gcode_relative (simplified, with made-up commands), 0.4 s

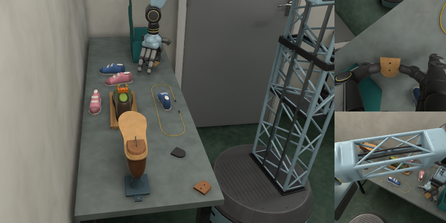R 498 -494 44, -1 1 -100, 69 72 0, 43, tips 0 -35 158, 30 108 170, 0 31 160, -30 99 175. Camera 965 1057 818, -28 -78 -56, -95 32 4

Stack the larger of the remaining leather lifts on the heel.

G91 G1 X-4.2 Y10.9 Z24.4 A-1.1 B-0.8 C1.5 S28.1
